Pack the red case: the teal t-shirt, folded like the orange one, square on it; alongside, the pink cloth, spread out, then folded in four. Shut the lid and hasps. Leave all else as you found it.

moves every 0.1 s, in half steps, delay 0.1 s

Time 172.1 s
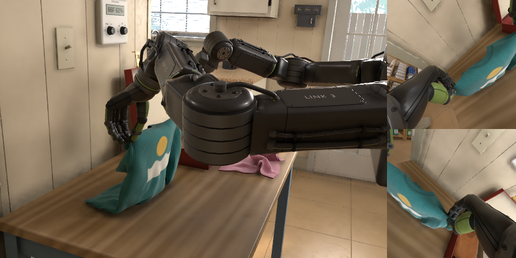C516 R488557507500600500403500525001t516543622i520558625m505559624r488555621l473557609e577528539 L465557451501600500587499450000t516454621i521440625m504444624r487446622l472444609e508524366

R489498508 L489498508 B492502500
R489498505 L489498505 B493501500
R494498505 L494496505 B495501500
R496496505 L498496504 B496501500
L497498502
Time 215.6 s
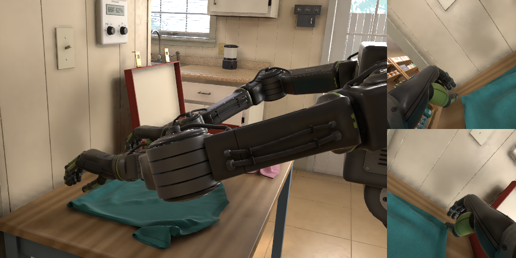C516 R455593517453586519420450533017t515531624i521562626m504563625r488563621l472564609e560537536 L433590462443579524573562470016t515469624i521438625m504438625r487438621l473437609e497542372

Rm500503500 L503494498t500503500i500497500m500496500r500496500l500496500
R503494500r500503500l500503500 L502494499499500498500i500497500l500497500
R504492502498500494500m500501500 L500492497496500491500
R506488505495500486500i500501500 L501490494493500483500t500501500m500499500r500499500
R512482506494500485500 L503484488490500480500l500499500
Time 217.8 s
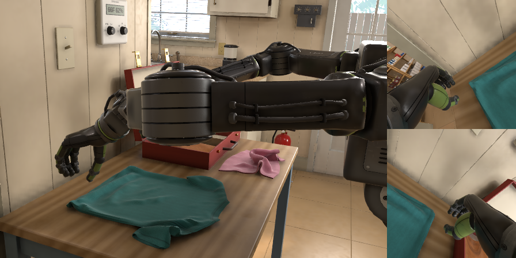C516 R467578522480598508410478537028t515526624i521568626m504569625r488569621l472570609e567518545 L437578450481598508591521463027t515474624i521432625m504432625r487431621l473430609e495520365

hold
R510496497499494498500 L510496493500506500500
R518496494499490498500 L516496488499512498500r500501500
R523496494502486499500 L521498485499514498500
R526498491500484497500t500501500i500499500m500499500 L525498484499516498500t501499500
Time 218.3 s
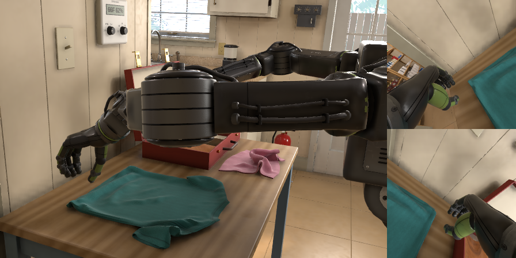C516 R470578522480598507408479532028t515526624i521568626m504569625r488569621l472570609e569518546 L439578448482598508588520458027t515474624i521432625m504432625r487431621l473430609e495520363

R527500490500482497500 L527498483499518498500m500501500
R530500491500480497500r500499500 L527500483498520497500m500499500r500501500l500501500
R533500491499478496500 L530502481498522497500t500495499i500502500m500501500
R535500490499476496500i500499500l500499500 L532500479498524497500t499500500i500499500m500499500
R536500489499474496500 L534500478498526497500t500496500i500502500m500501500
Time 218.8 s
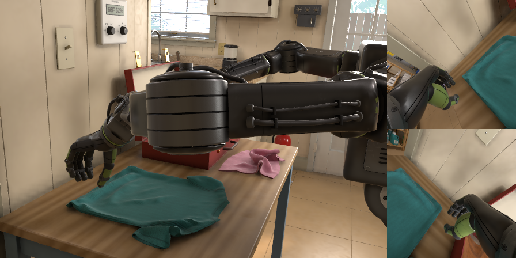C516 R478579519483598504403482514026t515526624i521567626m504568625r488568621l472570609e575517550 L447579443485598509579517441024t515471624i521433625m504432625r487433621l473430609e498519354

R536500489499472496500e525486511 L534500478498528497500t500502500i500499500m500499500r500501500l500501500e511486470
R536500489499472496500m500499500e523484511 L534502478498528497500t501496500i500503500m500501500e512484476
R538502487499472496500i500499500r500499500e521488509 L536502479498528497500t500501500i500501500m500502500l500501500
R538504487499470496500t500504499i500497499m500499499e520486508 L539502479498530497500t500497500i500502500m500501500
R537504486499468496500t500499500i500499500m500499500l500499500 L538502480498530497500t500501500m500502500r500501500l500501500
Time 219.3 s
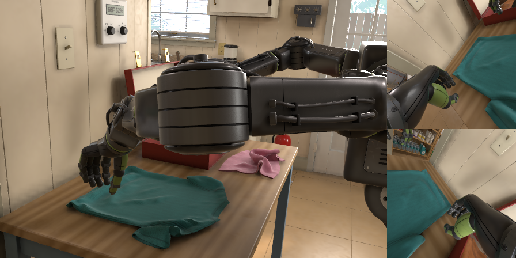C516 R487580516486599499402486488025t515526624i521566625m504567625r488567621l472569609e583514554 L456580437490599510561514422021t515470624i521434625m504433625r487434621l473431609e502516345

R539506486501470494500t500503500i500498500m500499500 L538506480496530495500t500497500i500502500m499500500
R537504486501470494500t500500501i500501501r500499500 L537504483496532495500t500501500i500501500m500502500r500501500l500502500
R536504489499468496500t501504499i500498499 L537506483496532495500t500497500i500502500m500501500l500501500
R535504487499468496500t500499500i500501500 L535506484498532497500t500502500i500499500
R534506485500468497500t500499500 L537506486499532498500i500499500m500501500
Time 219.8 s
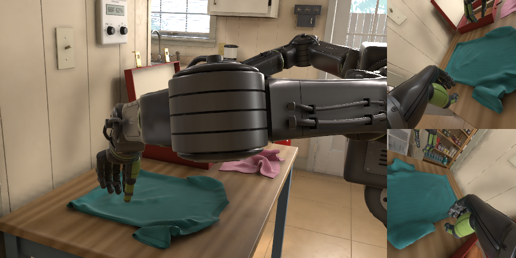C516 R497581512491600496409490459020t515530624i521563625m504566625r488566621l472569609e588511556 L466581432496600509536510407018t515468624i521437625m504435625r487435621l473433609e505515339

R532508487500468497500l501499500 L537508486497530500500i500499500r500501500l500501500
R532512487500470497500 L535512487497530500500
R531514488502472499500 L532514489497530500500i500501500
R529516489503472498500 L532516489497530500500e500508497
R527516490503472498500 L530516491497528500500i501500500
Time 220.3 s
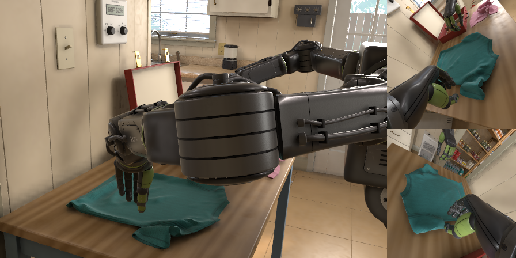C516 R505585509495600495424493435022t515528624i521565625m504566625r488566621l473568609e592516557 L475585429499600507508507401020t515471624i521436625m504436625r487436621l473434609e507519336

R525516490502472499500 L529516492497526500500t500496499i500502499m500501499
R525518490502474499500 L527516493497524500500t500501500i500499500m500499500
R523516491502478499500 L525516494497522500500t500497500i500502500m500501500
R521514492502480499500 L523516494497522500500t501493498i500504499m500502500
R518514494500480497500 L521514495499520498500t501486496i500507498m500504499
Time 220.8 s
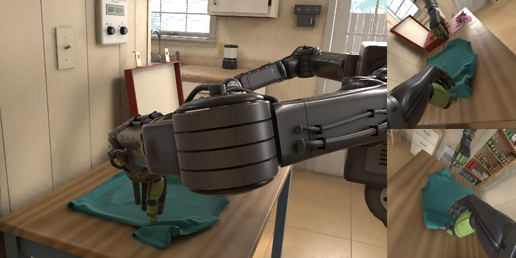C516 R512590506497600496442495419022t515528624i521565625m504566625r488566621l473568609e592521557 L482590427500600504485504401017t515469624i521437625m504436625r487436621l473434609e507522336

R515514494499482498500e490504497 L519512496500518500500t499503501i500498501m500500501
R513512493500486500500e493506497 L518512497500516500500
R511508495502488499500e493506497 L513508498498512501500m500498501
R509504499502492499500 L508504497t500503501i500499500
R504500499 L504500499500502500500
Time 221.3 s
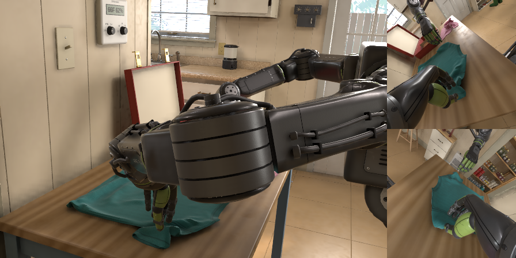C516 R515593505499600497454496411022t515528624i521565625m504566625r488566621l473568609e591523557 L486593426501600503470503405018t515469624i521437626m504437626r487436621l473434609e506524337

hold
hold
L502498499
hold
hold
R501500502
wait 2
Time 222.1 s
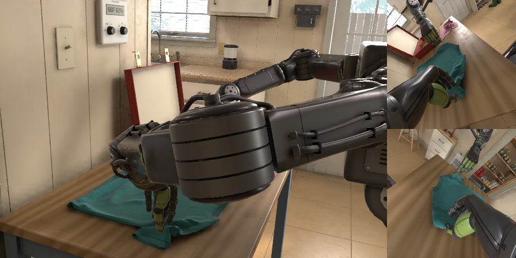C516 R515594505499600497454497411022t515528624i521565625m504566625r488566621l473568609e591523557 L486594426501600504470504405018t515470625i521437625m504437626r487436621l473434609e506524337

hold
R501500494 L501500502
R503502490 L499504506t500501500i500499500
R503506488 L499508508
R505508486 L500510510m500499500l500499500
R504510485 L500512507
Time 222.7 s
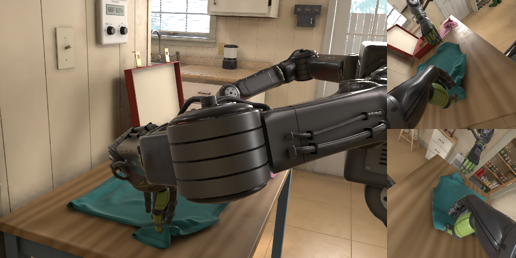C516 R515595503499600497454497411022t515528624i521565625m504566625r488566621l473568609e590523557 L485595427501600504470504405019t515470625i521436625m504437626r487436621l473434609e506525338

R504510485 L499514506
R504512485 L500516503
R502512486 L502514499
R502512489 L500514497
R503512490 L500514497
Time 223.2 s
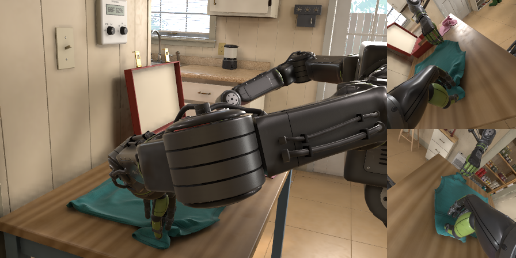C516 R516599499499600497454497411022t515528624i521565625m504566625r488566621l473568609e588525556 L485600428501600504470504405020t515471625i521436625m504436626r487436621l473433609e505527340

R503512493 L502510496
R504508495 L502506496
L500502497
R502500499 L502500499
hold
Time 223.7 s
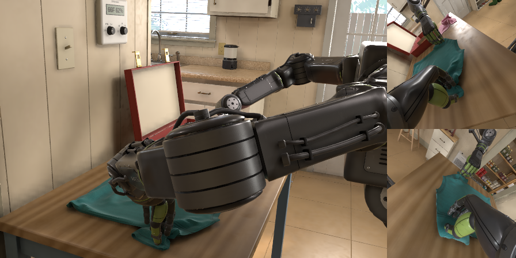C516 R516601498499600497454497411022t515528624i521565625m504566625r488566621l473568609e587526555 L485602427501600504470504405020t515471625i521436625m504436626r487436621l473433609e505528340

hold
hold
R502502499501500502500 L502502499499498498500
R503506500 L502506499
R503508500 L502510499e496496505
R503510500 L502510499e496498505
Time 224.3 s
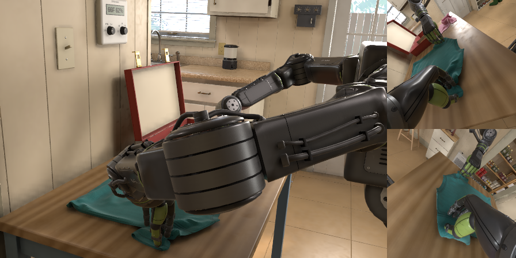C516 R516603498498600497454497411022t515528624i521565625m504566625r488566621l473568609e587527555 L485604427502600503471504404020t515471625i521436625m504436626r487436621l473433609e505529340

R502510499 L502508499
R502508499 L500508497498500501500
R502496499 L502498499500500500500
L502496499500500500500
hold
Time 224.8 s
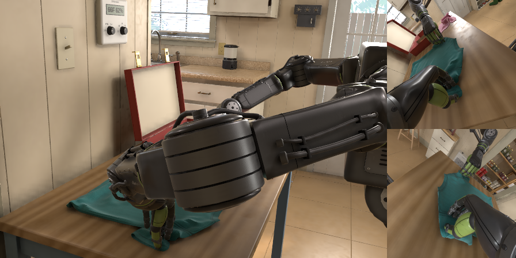C516 R516604498498600497454497411022t515528624i521565625m504566625r488566621l473568609e587528555 L485605427502600503471504404019t515470625i521436625m504436626r487436621l473433609e504529341

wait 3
Li500499501
R502500499 L502500499
R502502499 L502502499
R502504499498500501500
L502502499498500501500i500499500
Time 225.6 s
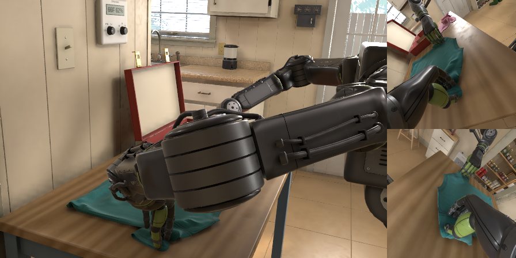C516 R516604498498600497454497411022t515528624i521565625m504566625r488566621l473568609e587528555 L485605427502600503471504404020t515470625i521436626m504436626r487436621l473433609e504529341

R501502502
R501502502
R502504499 Li499499500
Lt500499500i500501500m500501500r500504500l500505500
R502502499 L500504497t501493498i500504499m500502499r500507500l500507500
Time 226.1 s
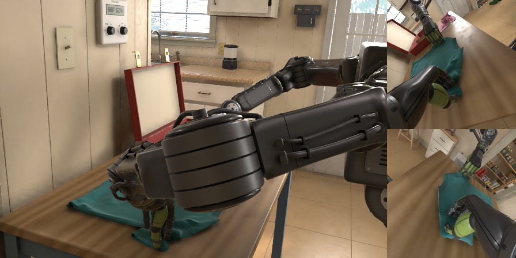C516 R516606498498600496454496411022t515528624i521565625m504566625r488566621l473568609e587529555 L485605427501600503471503404020t515470625i521436626m504436626r487436621l473433609e504529341

R502504499 Lt501487497i500507498m500504499
L501502494t502483495i500509497m500505498
L501502494i500507498
R503502500 L499502496t501492497i500505499m500503499r500501500l500502500
Rt500501501 L499500496r500501500
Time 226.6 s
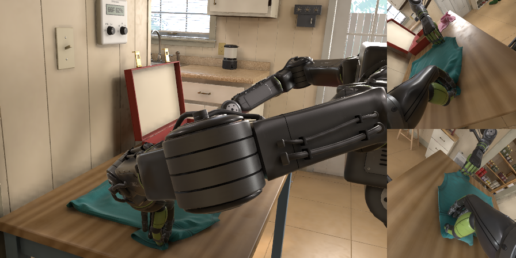C516 R516606498498600497454496411023t515528624i521565625m504566625r488566621l473568609e587529555 L485606426501600503471503404000t516457621i521443624m504441624r487442621l473440609e504529341

L501502494i499505499m500502500r500502500l500502500
L501502494t501494498i499506498l500502500
Lm500502500
Lt501493498r500501500
Rt499500500 L502504499i500507498r500501500l500501500
